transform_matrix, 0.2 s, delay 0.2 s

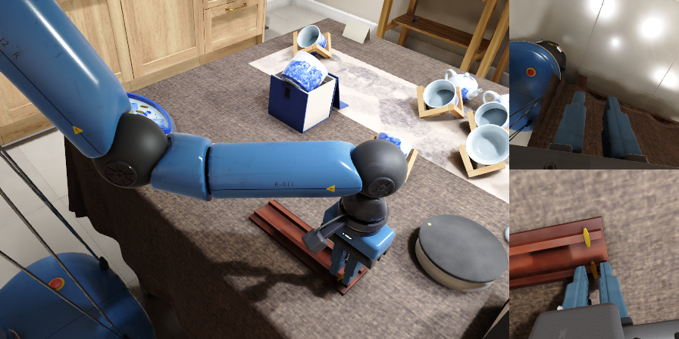R 413 -574 821, -1 0 -100, 1 -100 0, 15. L 331 399 857, 0 0 -100, 98 21 0, 22. Base. Camera 22 -744 1383, 53 53 -66, 73 -68 4
right matrix: 1.000 0.014 -0.005 0.413 0.014 -1.000 -0.002 -0.574 -0.005 0.002 -1.000 0.821; gripper: 0.015
left matrix: -0.212 0.977 0.001 0.331 0.977 0.212 -0.001 0.399 -0.002 0.001 -1.000 0.857; gripper: 0.022
base: 0.000 0.000 0.000

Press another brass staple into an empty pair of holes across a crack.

right matrix: 1.000 0.014 -0.004 0.413 0.014 -1.000 -0.003 -0.575 -0.005 0.003 -1.000 0.811
left matrix: -0.212 0.977 0.001 0.331 0.977 0.212 -0.001 0.399 -0.001 0.001 -1.000 0.858
